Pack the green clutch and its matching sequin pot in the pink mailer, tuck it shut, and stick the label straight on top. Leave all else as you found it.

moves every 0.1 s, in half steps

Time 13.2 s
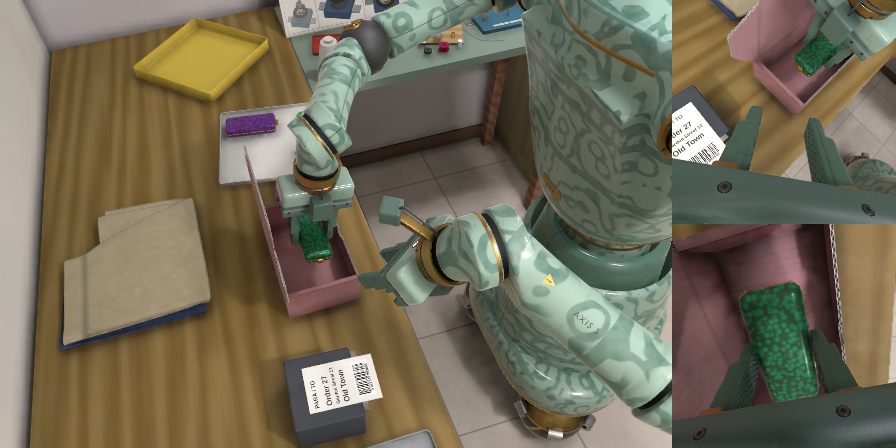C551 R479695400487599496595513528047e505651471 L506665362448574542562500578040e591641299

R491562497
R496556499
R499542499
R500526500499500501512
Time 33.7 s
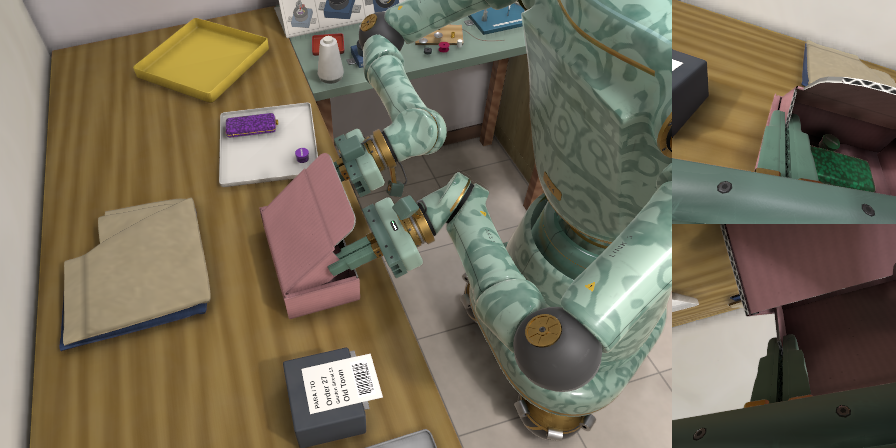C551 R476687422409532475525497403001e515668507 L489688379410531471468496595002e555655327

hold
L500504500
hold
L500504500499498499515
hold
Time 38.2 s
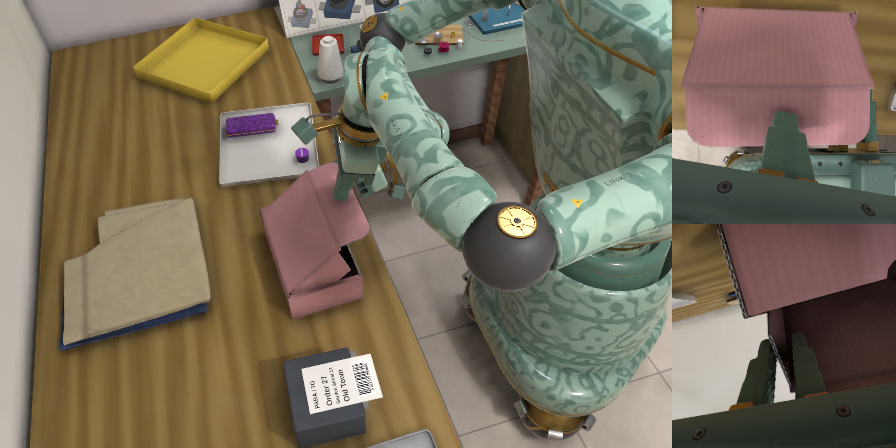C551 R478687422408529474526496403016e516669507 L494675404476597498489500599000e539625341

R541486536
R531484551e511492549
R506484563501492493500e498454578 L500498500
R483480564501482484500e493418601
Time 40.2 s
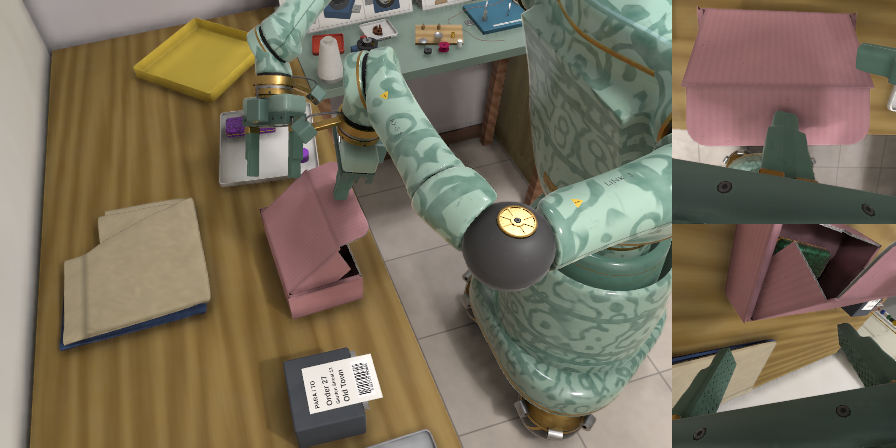C551 R464678420497570429575455452095e505632519 L494674404476597498489499599000e539625341

R497516448499472475500
R499520449499474477500
R506526450501482484500
R514532456501492493500
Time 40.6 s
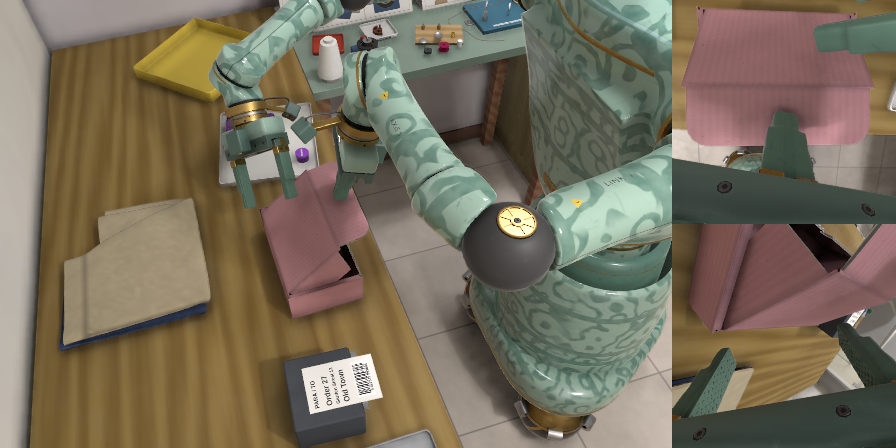C551 R463683409522568430574442466095e500638500 L494674404476597498489499599000e539625341

R517532464
R515528473 L503498500
R509516484 L507486504499500504500
L513474507498500511500
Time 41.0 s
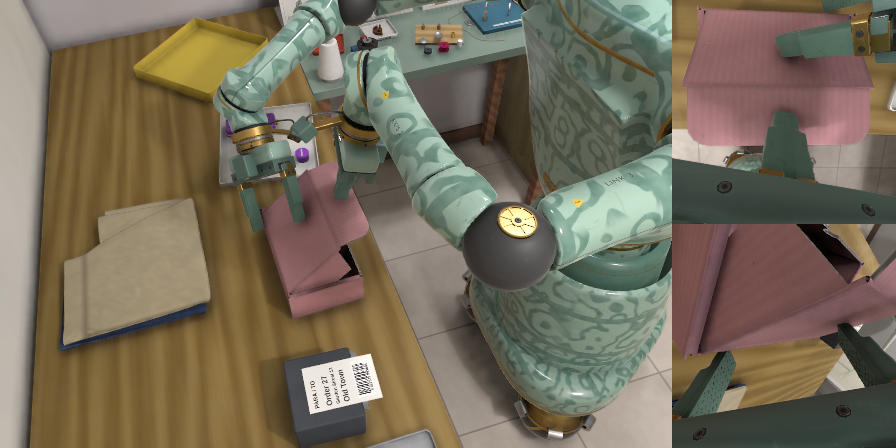C551 R466689403523568431574441467095e501641496 L494673404475597498489500599000e539624341

L526472511495500523500
L537478516495498531500
L539484520495498537500
L530486523495498540500e496486510
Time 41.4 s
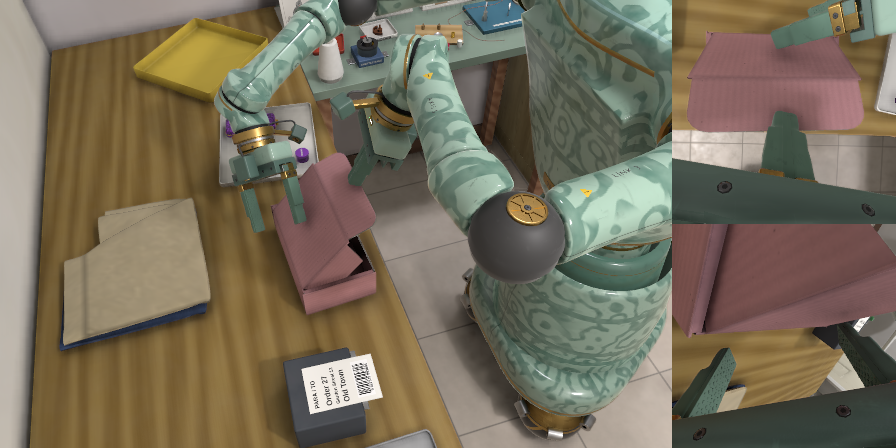C551 R466689403522568431574442466095e501641496 L500668407455589494488500599000e540619340

L509496531495498537500e488500527
L488506536495498534500
L481510532495498528500
L487506523498498520500
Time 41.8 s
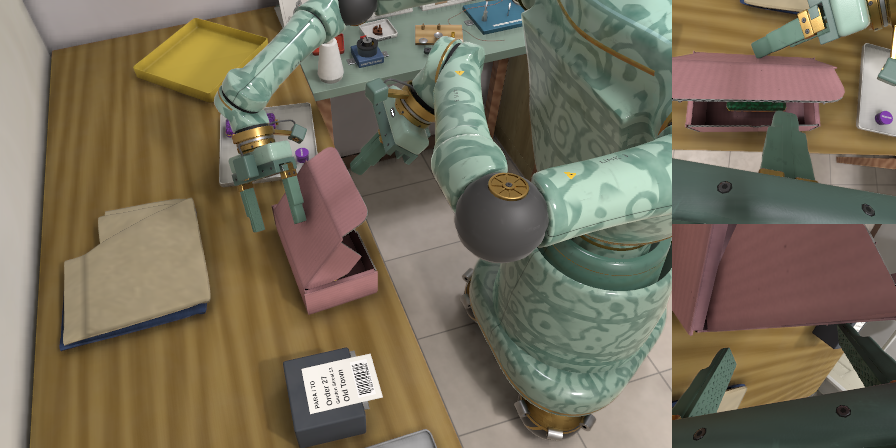C551 R466689403522568430574442466095e501641496 L499669414435575491487500599000e537620347

L495502511499500510500
hold
hold
hold
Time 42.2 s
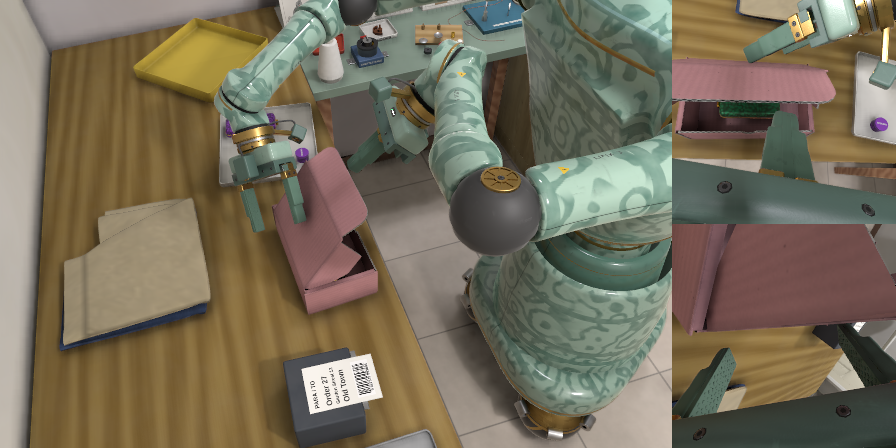C551 R466689403522568430574442466095e501641496 L499670415431572490487500599000e537620349

R503500503503500494487 L507484501
R507500504505500486500 L511470502
R510498504507498481500 L502464504501498501500
R510498504508498480500 L492468503
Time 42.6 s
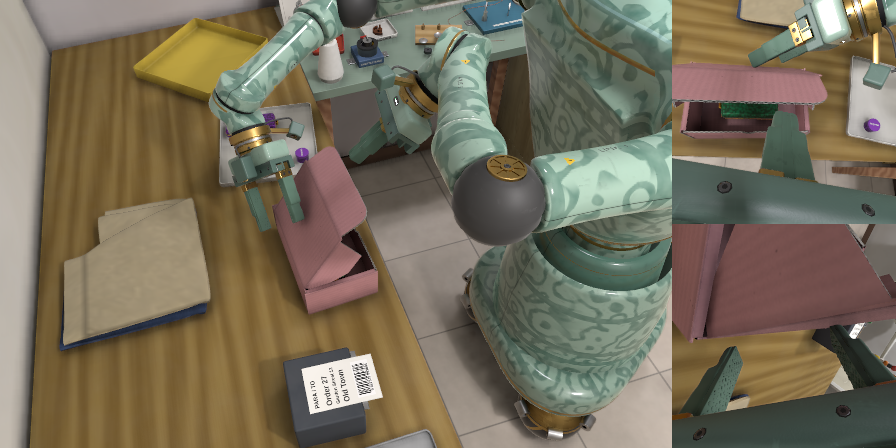C551 R468689404530568433568436465082e500641493 L499664416431572490486500599000e537617349

R509498503507498481500e502510477 L490480502500498500500
R507498504504498484500e502514483
R506500503503500491500e501508490 L500498500
hold
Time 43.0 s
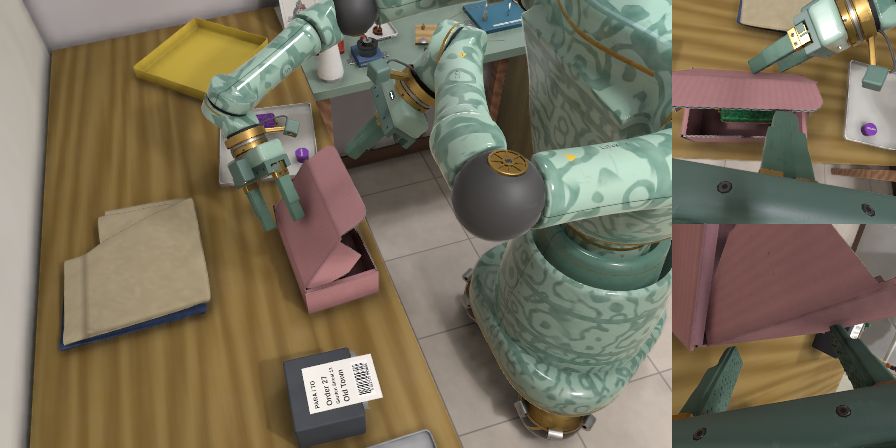C551 R469689404536567435562430463082e501642490 L498662416431572490485500599000e537615350

R503498500
hold
hold
hold
L494502497
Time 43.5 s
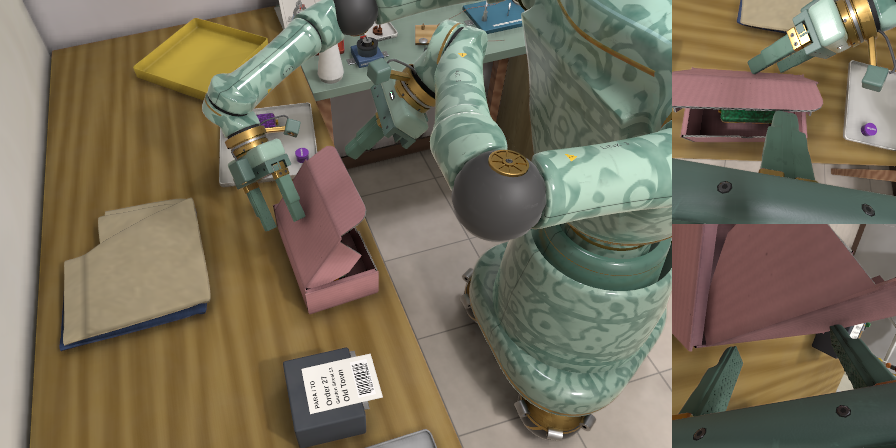C551 R469689404536567435562431463082e501642490 L498662416431572490485500599000e537615350

L486504495500502500500
L484508496
L489510498
L496516502
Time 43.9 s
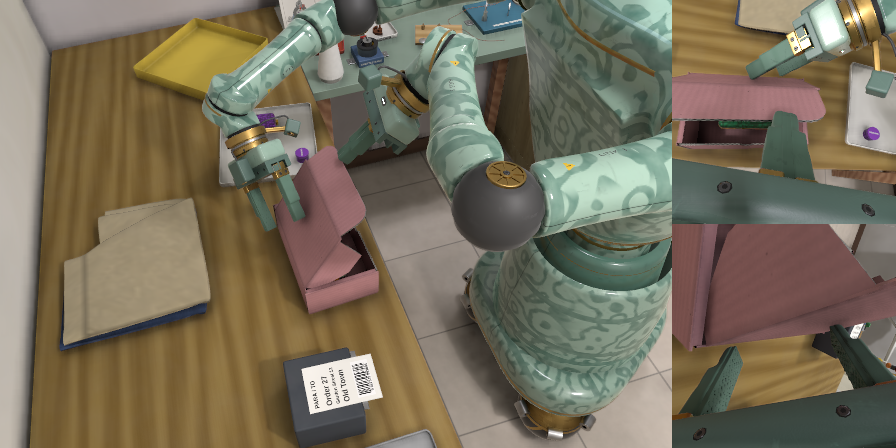C551 R469689404536567435562431463082e501642490 L495665415431572490486500599000e537618348

L503522503
L506530503
L507536501
R503502500499498504500 L507540501
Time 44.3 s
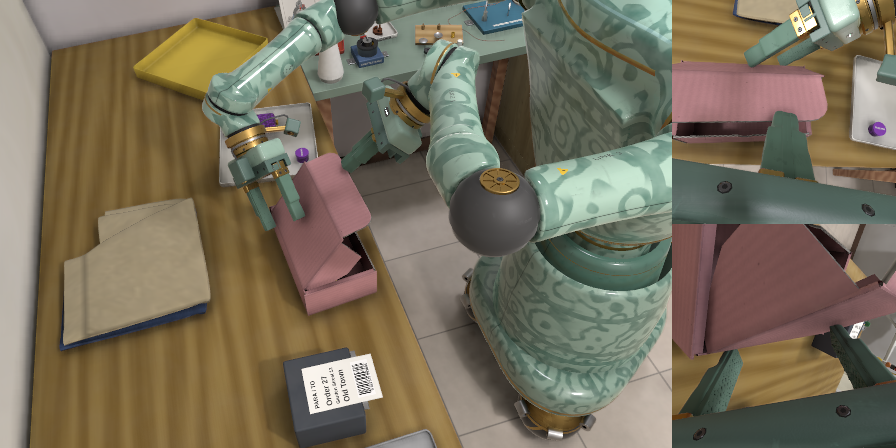C551 R469688404536567435562431463082e501642490 L497671416431572491486500599000e536621349

R504502501497498509500e503510517 L507540501
R506504503496500513500 L507540501
R506504503495500514500 L504540501
R507504501495500514500e505514524 L500540500
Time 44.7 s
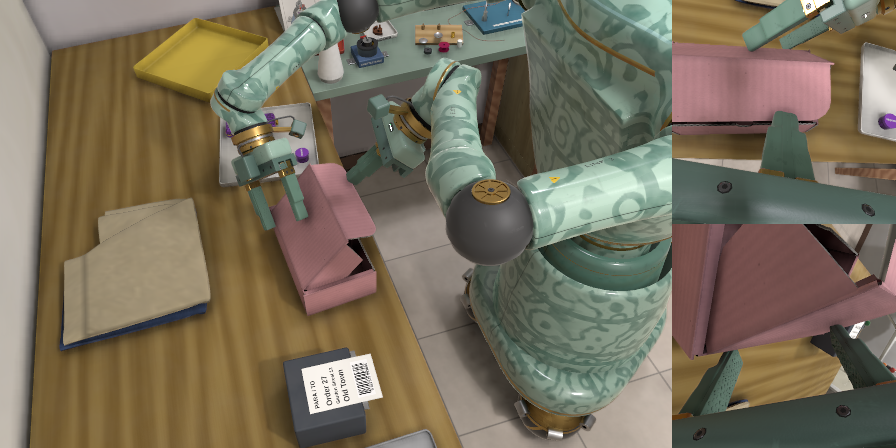C551 R469689404529568432568436466082e501644494 L498679416431572491486500599000e536626350

R507504501496500513500 L496540496
R507504501496498513500 L491538495
R507504501498498511500 L487536490
R506504503496500513500 L480532489
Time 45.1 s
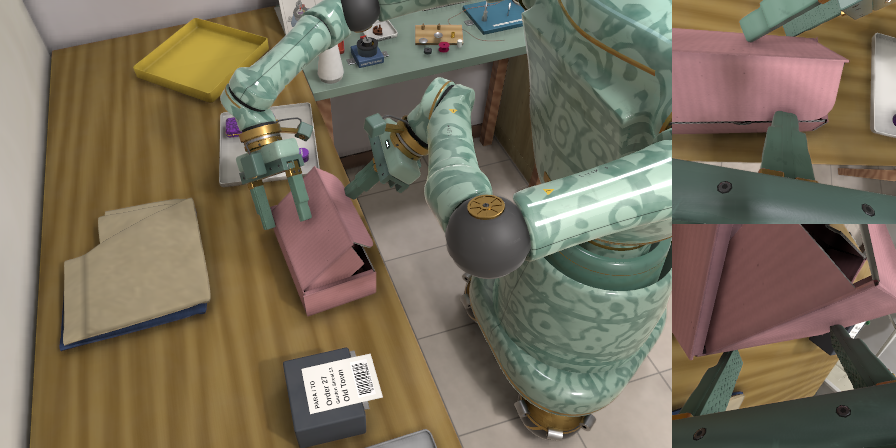C551 R470689404523568430574441467082e502646498 L497687416432572491487500599000e537632350

R506506503496500516500 L474528489
R509508503494498521500 L471524490
R509508503492498526500 L470520488
R510510504494498527500 L480518492
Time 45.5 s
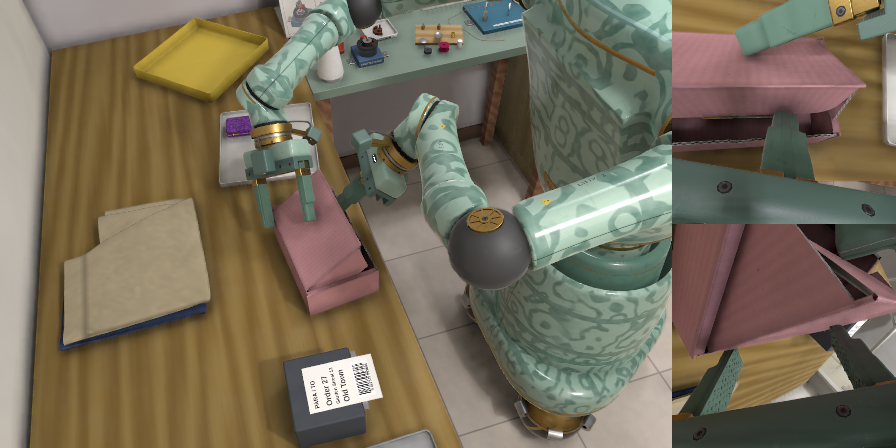C551 R470689405513567427582451470082e504648504 L491692414432573491486500599000e537636349

R509510503494498527500 L493516496
R509510503494498524500 L499514499
R507508501495498520500 L501510499
R506510503496498519500 L504502501
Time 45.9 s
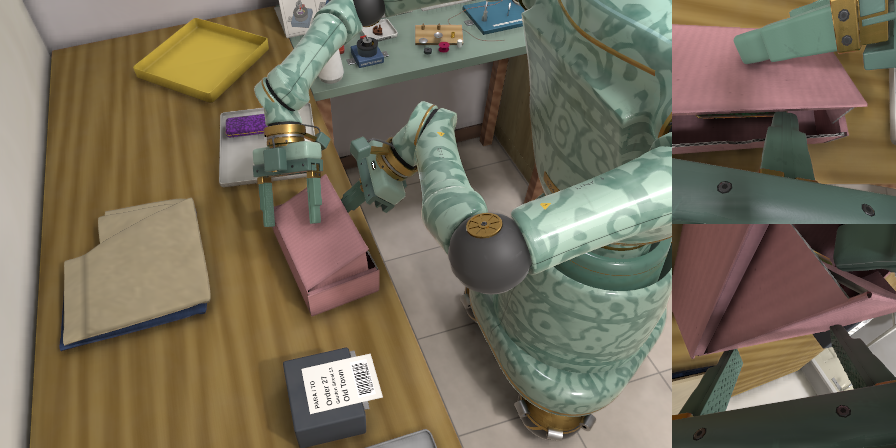C551 R471690405503564423589463472082e506650509 L492695414432572491487500599000e538639349

R506510503495498520500 L509492503
R507508501495498520500 L517486505
R504508501495500520500 L526482508
R504510501496500521500 L527484509
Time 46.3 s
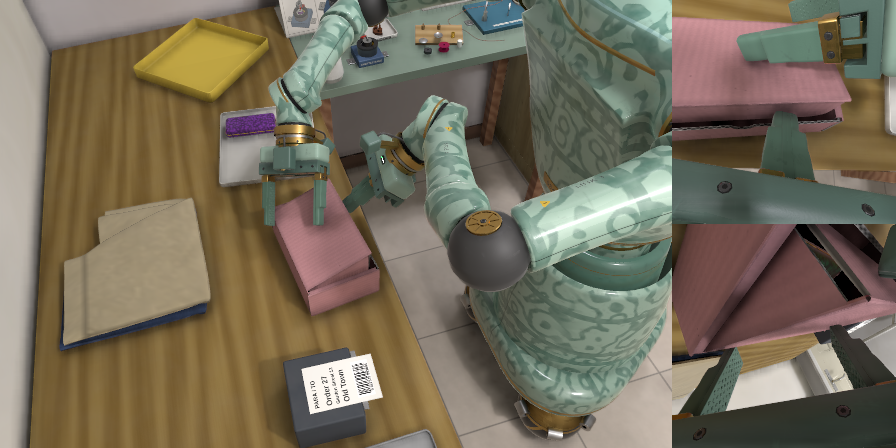C551 R472691405494560420593474473082e508652513 L496693415432573491487500599000e538638349

R506512503496500519500 L523484508
L517492505
R501504501502498504500
hold
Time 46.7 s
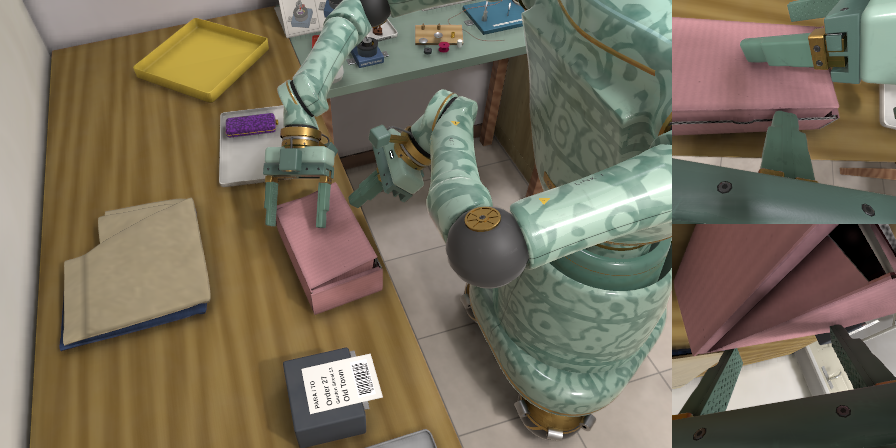C551 R472692405491559420594480474082e509654514 L499691416431572491486500599000e537637350

hold
R500502500
hold
R500502500499500504500e499496504 L506488500
R501502501495500511500 L513470501503498500500
R504502501492500517500 L515464487513496501530
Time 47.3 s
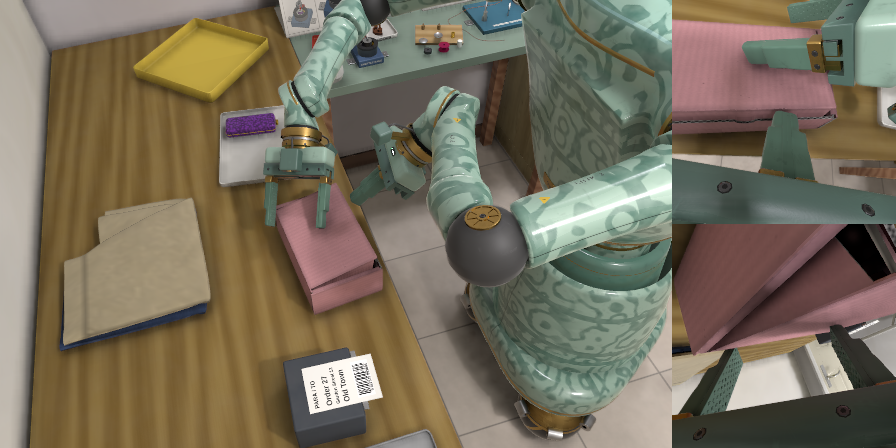C551 R472692405490558419595481474082e509654515 L499690416431572491486500599000e537636350

R506502503489498523500 L513472463524494501500
R504504501488498524500 L510482440534492499500
R503504503488500524500 L509488429537490499500e559508391
R504504501489500523500 L511490425537490499500e573508390
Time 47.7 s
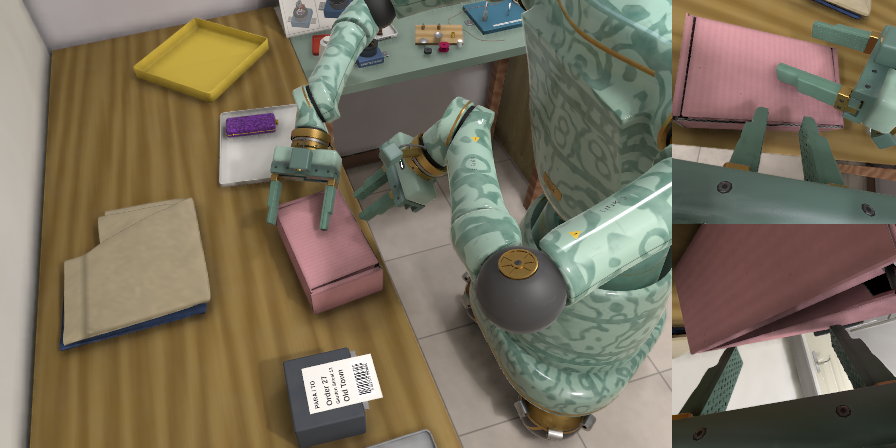C551 R473692406481548414597495476082e512658518 L502684405432573503480478596030e545636332

R503504500492500520500 L509490426538490500500e585512396
R501504501495500514500 L508494428538492500500e593514404
L508498430538492500500
R499492501 L509500432537490499500
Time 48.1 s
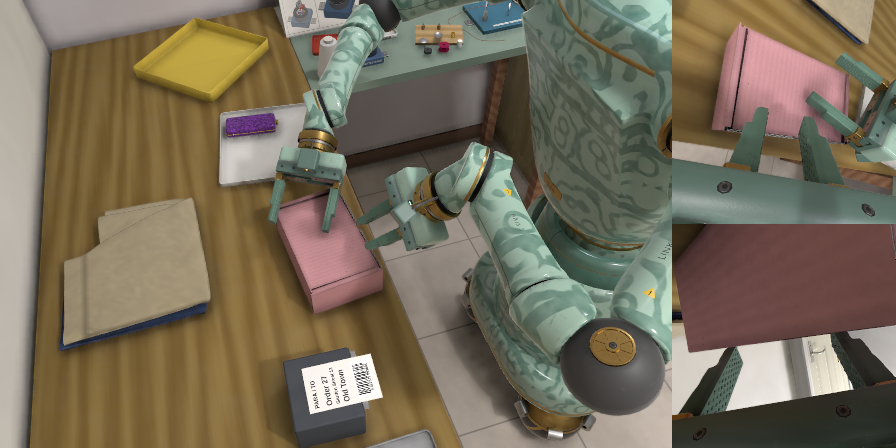C551 R474693406477542412597503476082e515660520 L504683390432571518474453584030e564639312

R499474501503500503500 L508502433537490499500
R496458504508496500460 L508504433538490500500
R495460511518492498460 L508504433538490500500
R492468517528488496460 L507506432538492500500
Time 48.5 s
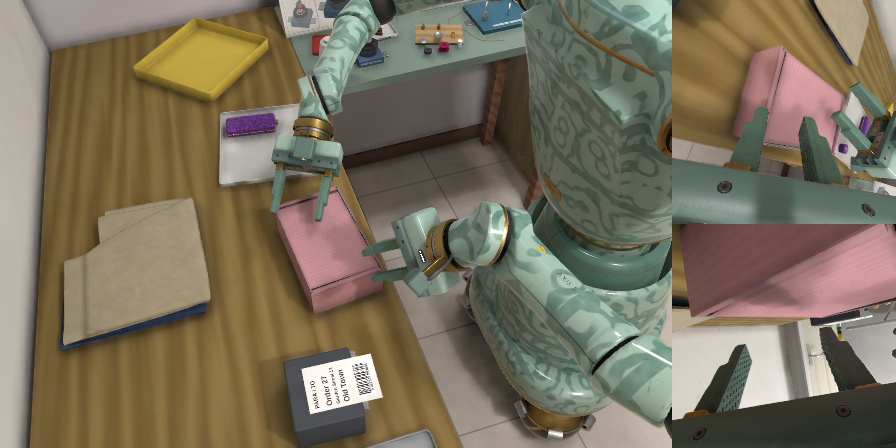C551 R473686407479548414598505479049e512655520 L505684376430564531468433566030e585640300

R491478521532486495460 L507506432538492500500
R488482524534484493460 L508506430538490500500e579478481
R489486526534484493488 L508506430537490499500
R492486520530486495500 L507504440533492500500
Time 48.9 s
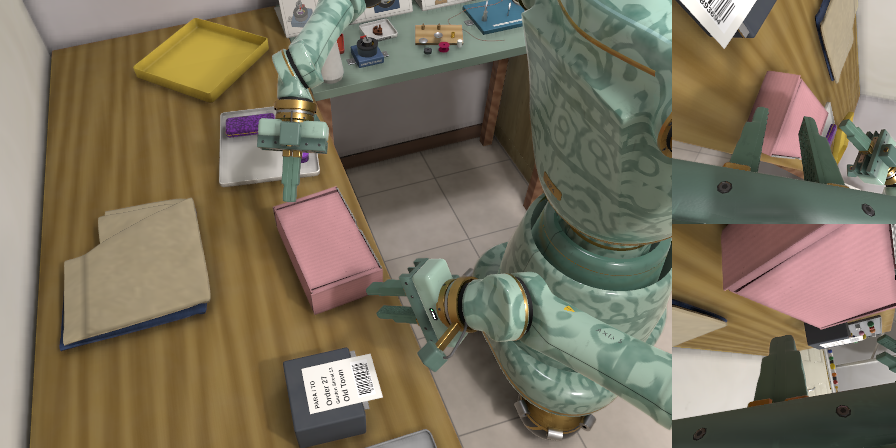C551 R470682412491567426600504491000e507644517 L507685361428555543463418544030e602636296

R495492514523490497500 L504502457524496501500
R496492510516492498500 L505500472517498500500
R496494510510494498500 L504500476514498500500
R497494509510496498500 L505502480514498500500
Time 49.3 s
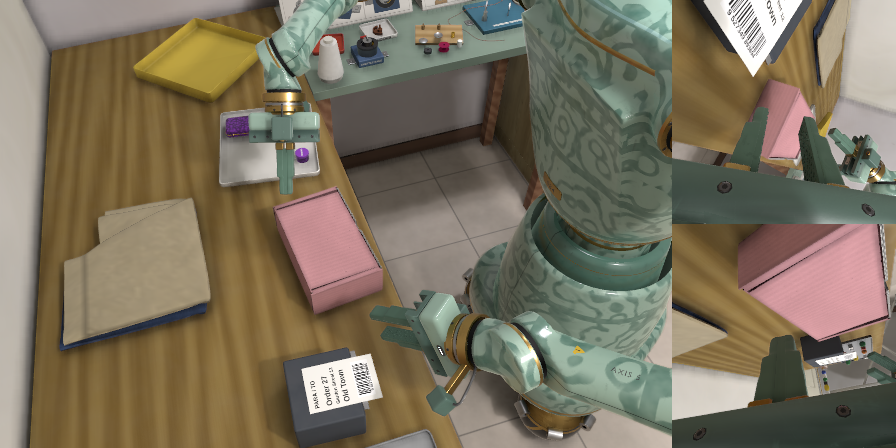C551 R470680414497576435600502498000e504639514 L508686354427548548462412530030e607633295

R497494509513496498500 L502500477514496500500
R499494507510496498500 L501500473511496500500e517506500
R497496506507496498500 L502502472514498500500e526528502
R499498504506498500500 L506502473516498501500e533534503
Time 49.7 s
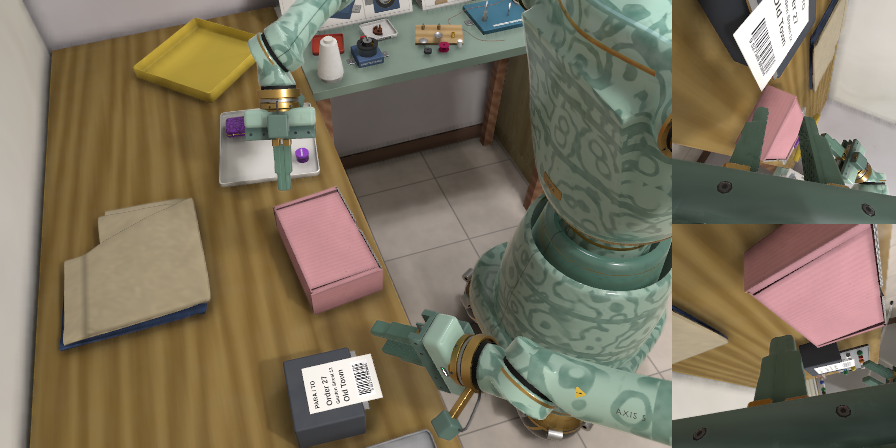C551 R469680416500580440600500501000e503637512 L508687348426544550461410521030e610633295

R499496504506498500500 L505498472517496502500
R500494506506498500500 L503498473516496501500
L503500467518496501500
L503502459524496501500
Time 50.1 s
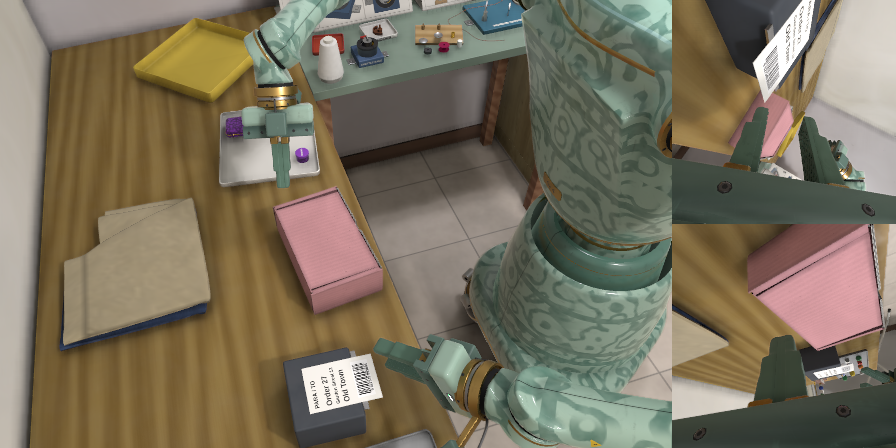C551 R469679416501582443600500502000e503635511 L508687341424538553460409509030e615639296

L504504455526494502500
L505504460521494501500
L506504467517494500500
L502500480
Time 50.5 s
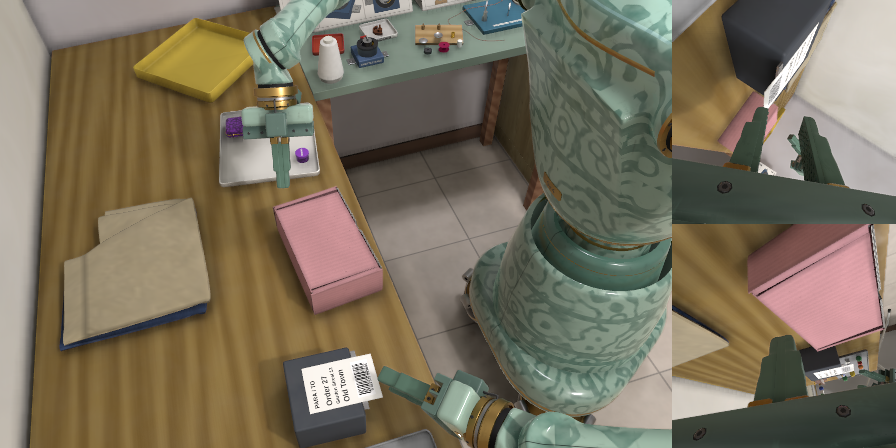C551 R469679416501582443600500502000e503635511 L509688333422530555460408493030e620646298

hold
hold
hold
hold
L496516507e497526509
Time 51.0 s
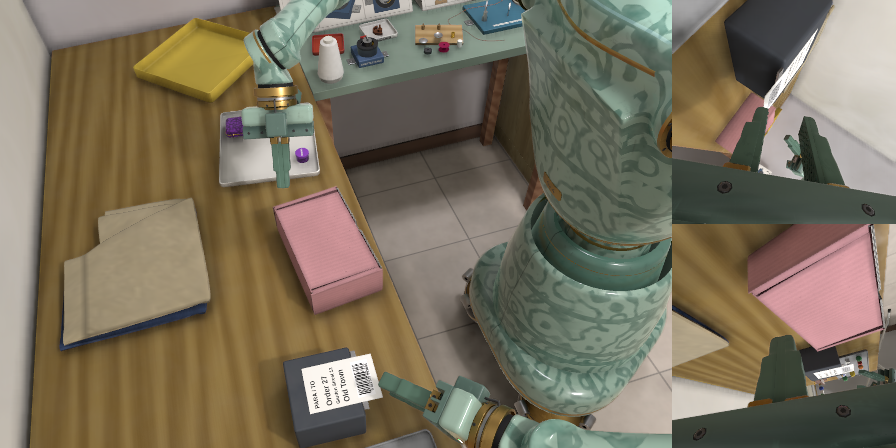C551 R469679416501582443600500502000e503635511 L509688332422529555460409492030e620647298

L490530513503500500500e492544514
L484530517e485546516
L475514521e479536513
L471502522e476528511
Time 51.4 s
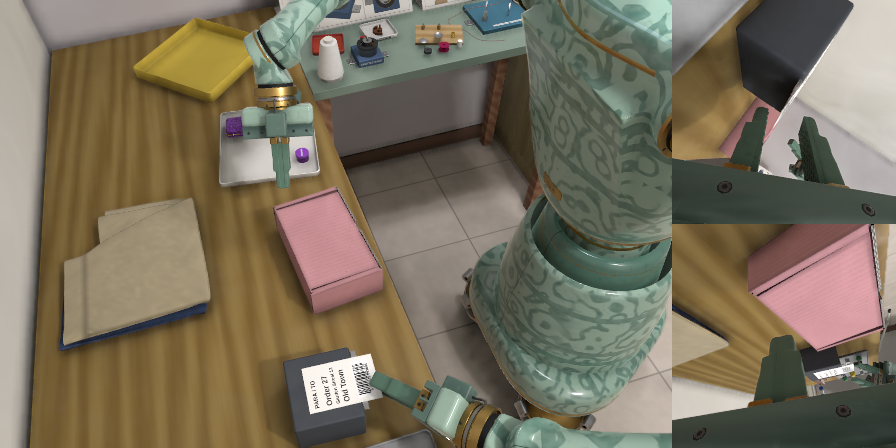C551 R469679416501582443600500502000e503635511 L506693336422528555461409491030e618656301

L472494521e478520506
L482486513e484508502
L490478505e493498499
L499482499
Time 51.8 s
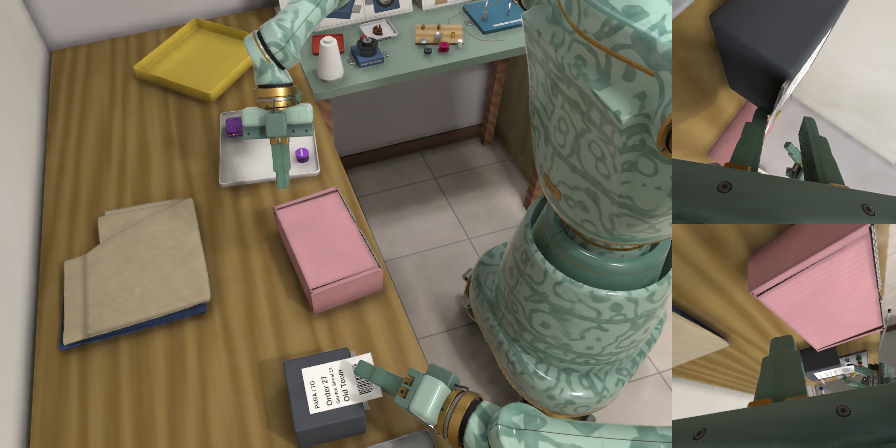C551 R469679416501582443600500502000e503635511 L501691338421528555461409491030e614658302

hold
hold
L500498500500502500470
hold
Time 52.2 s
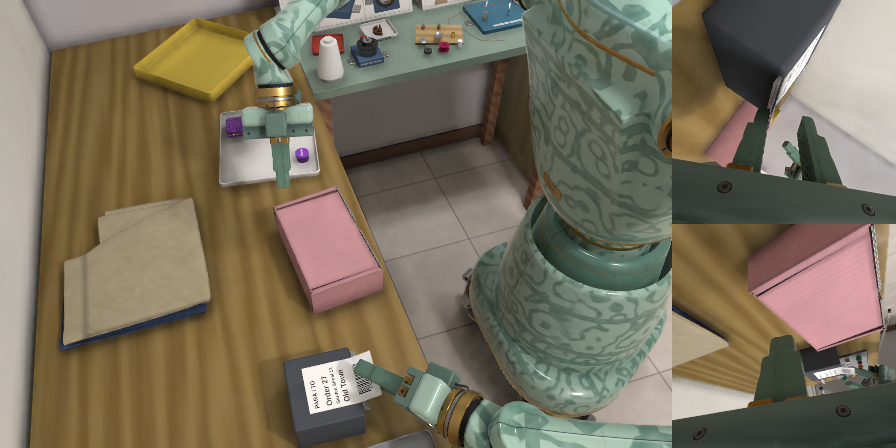C551 R469679416501582443600500502000e503635511 L501690338422528555460409491012e614658302

L501500501500500500500
hold
hold
hold
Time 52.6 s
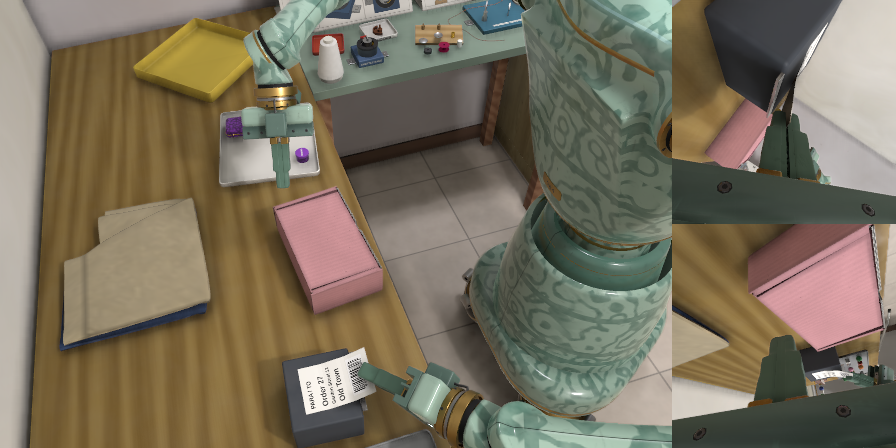C551 R469679416501582443600500502000e503635511 L501690338422528555460409491000e614658302

L504478498
L506460497
L508446497
L509440503
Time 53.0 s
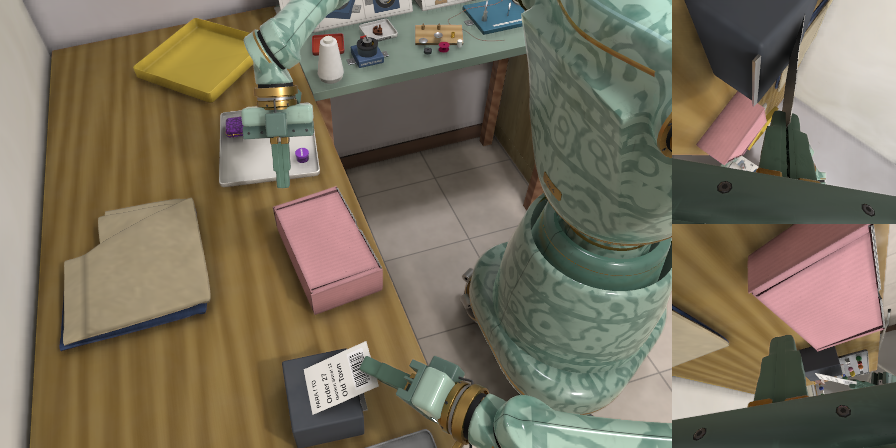C551 R469679416501582443600500502000e503635511 L502684338422528555460409491000e615653300

L505436527499500501500
L501438551497498503500
L500458550
L498482537500498503500
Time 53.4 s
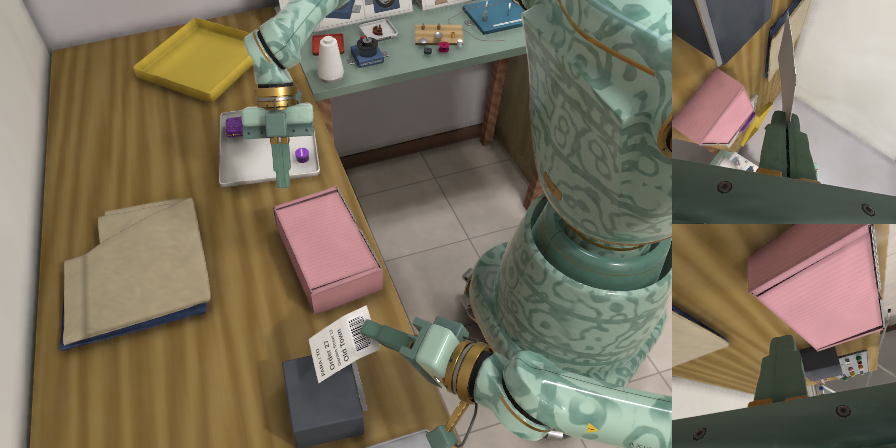C551 R469679416501582443600500502000e503635511 L502673344421528554462408491000e615645297

L498496528500498503500
L498498528
L498496528500498503500
L498496528
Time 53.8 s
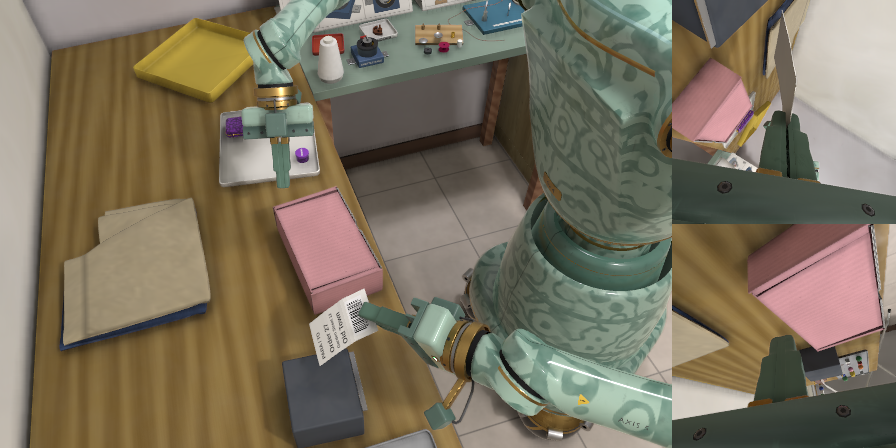C551 R469679416501582443600500502000e503635511 L502672350420527553463407491000e613644297

L498498526499498501500
L499498530
L500496541497500503500e489526506
L497498550499496504500e496570519
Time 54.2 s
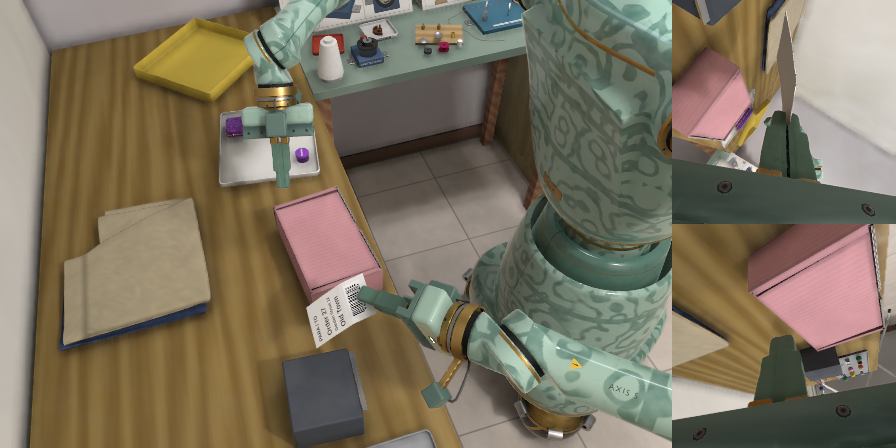C551 R469679416501582443600500502000e503635511 L502671358419525553465407492000e609643297

L493500548499492504500e495590528
L491496547499492504500e491586533
L490502563497494506500e483596547
L488510588497494509500
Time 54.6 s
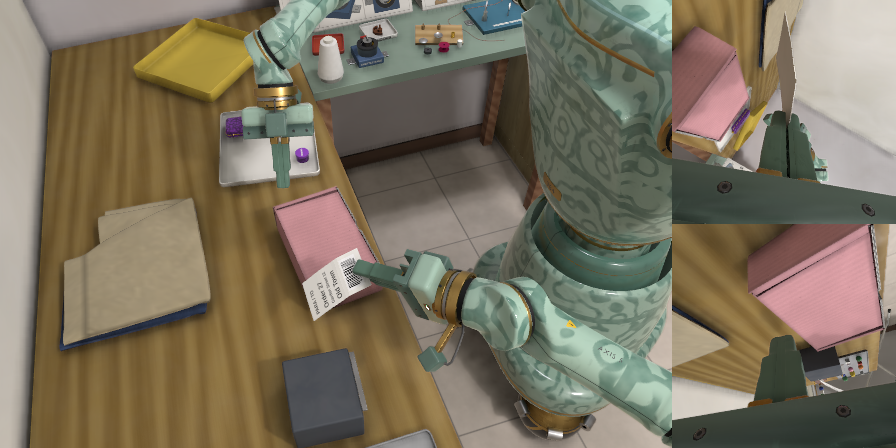C551 R469679416501582443600500502000e503635511 L500671370416523549468406491000e607662304

L486516602497492509500
L488522606497492509500
L489532605497492509500
L490538601497494509500
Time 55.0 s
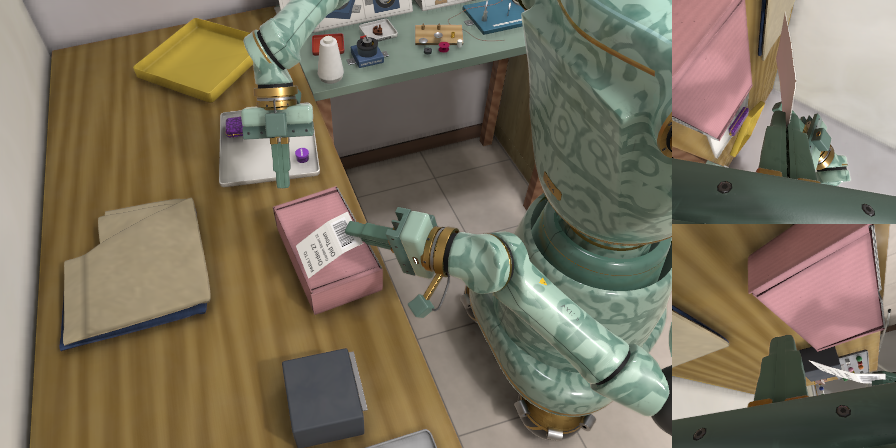C551 R469679416501582443600500502000e503635511 L497676391412519544475404491000e601686326

L494538585499496507500e497560596
L498530561499496504500e502538568
L501518534
L500506514
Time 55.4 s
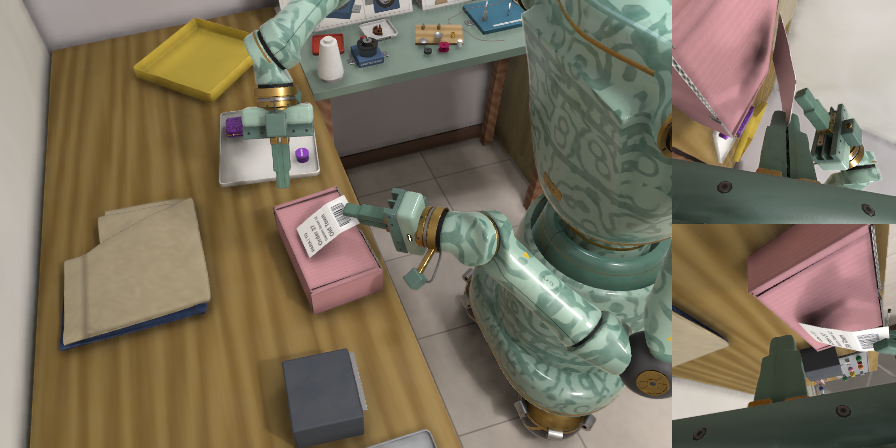C551 R469679416501582443600500502000e503635511 L496682405410516541479403492000e601696342

hold
hold
R501500499 L501502499501500501500
R507504484 L501514501501498501500
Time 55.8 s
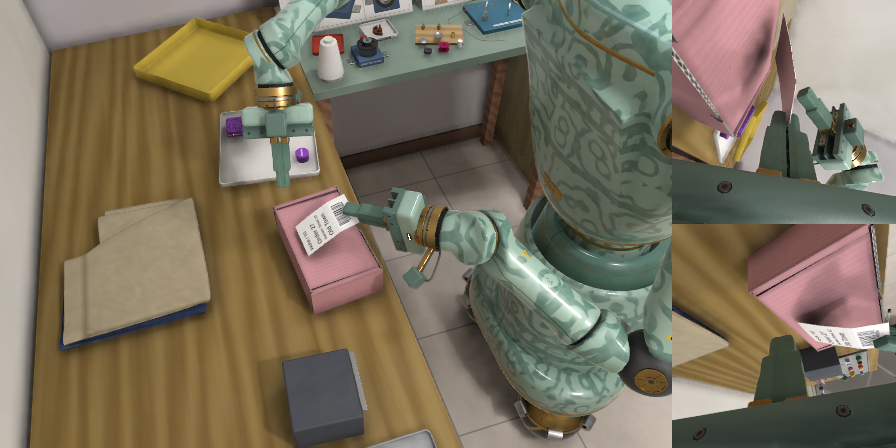C551 R469679416501582443600500502000e503635511 L496683405410516541479403492000e601696342

R515508467 L500528503500494500500
R524516446 L499534501
R531522433 L500534500
R533528427 L500522500
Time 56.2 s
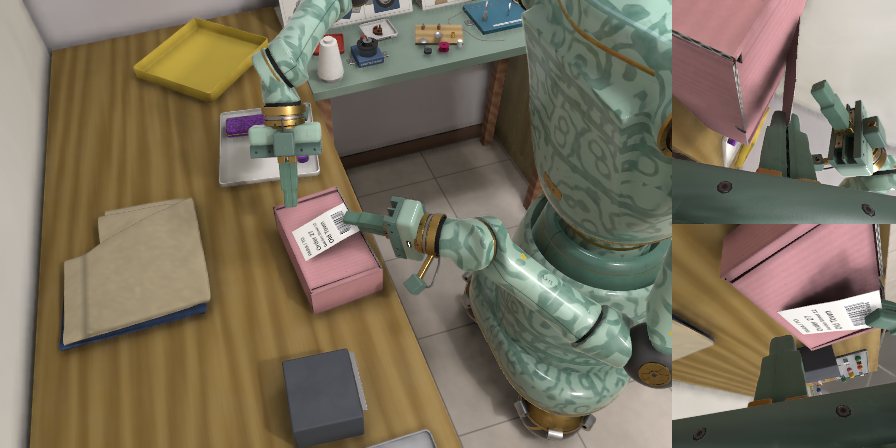C551 R473682406501582443600500502000e501637504 L496689405409516539479403491000e604698346

R529532434499500499500e494512448
R517540458
R507544484
R501538499
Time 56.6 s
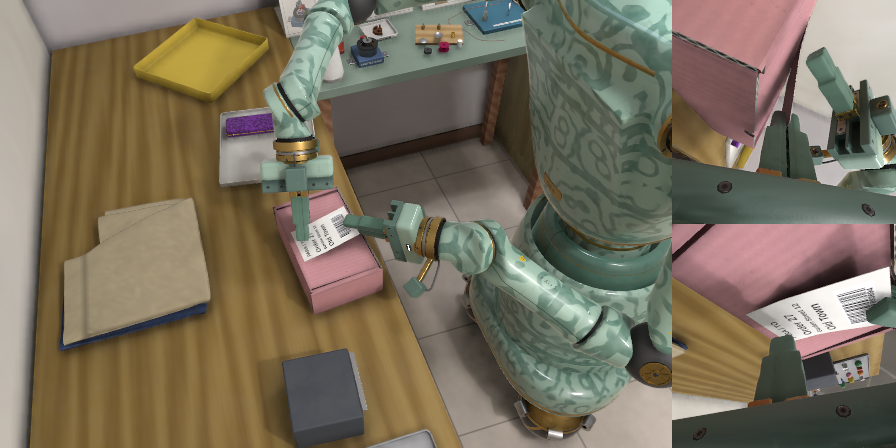C551 R476691396502582443600499502000e501641496 L496690405409516539479403491000e605698346

R501526501
R501512501 L503498500
hold
hold
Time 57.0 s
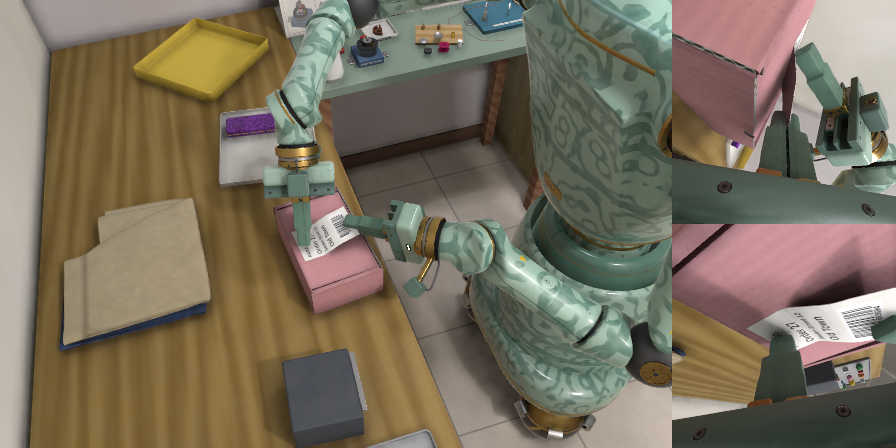C551 R477693396501581442600500502000e501643496 L496690405409516539479403491000e604698346

L501498501501500501514
hold
hold
hold
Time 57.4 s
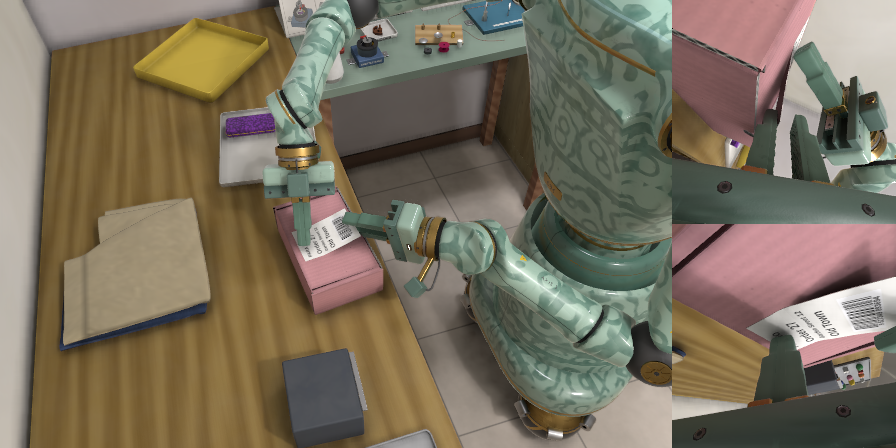C551 R477693396501581442600500502000e501643496 L496690406409515539480403491014e605698347

L510500495
L528500488
L543488469499500501540
L549468448499500501540e542474441
